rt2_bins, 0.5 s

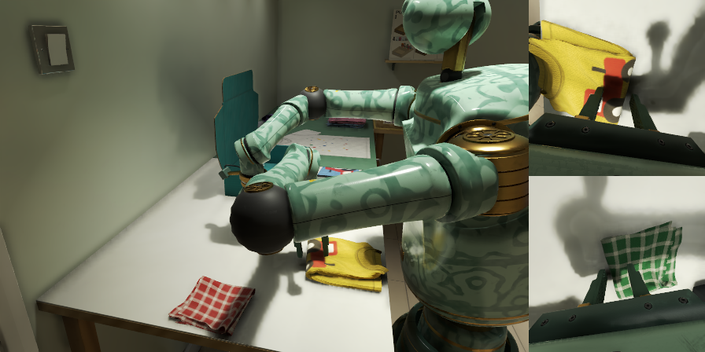R 523 -26 805, 0 -8 -100, 1 -100 8, 37. L 359 70 811, -17 -1 -99, 98 8 -17, 48. Base. Camera 284 767 1266, 24 -90 -37, -97 -26 0

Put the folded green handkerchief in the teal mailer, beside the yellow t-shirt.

0 128 128 128 128 128 128 170 128 128 115 127 127 130 144 128 128 128
